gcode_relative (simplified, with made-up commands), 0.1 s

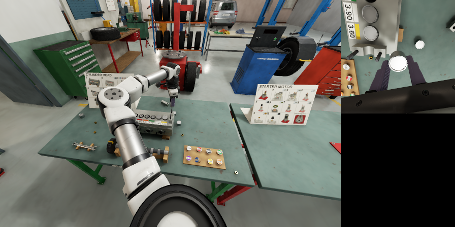R 844 85 1005, 2 0 -100, 95 32 2, 34. Base. Camera 251 11 1478, 71 10 -69, 14 -99 0

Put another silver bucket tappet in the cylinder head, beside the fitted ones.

G91 G1 X-10.6 Y18.2 Z-2.4 A-0.3 B0.1 C-2.7 S0.4
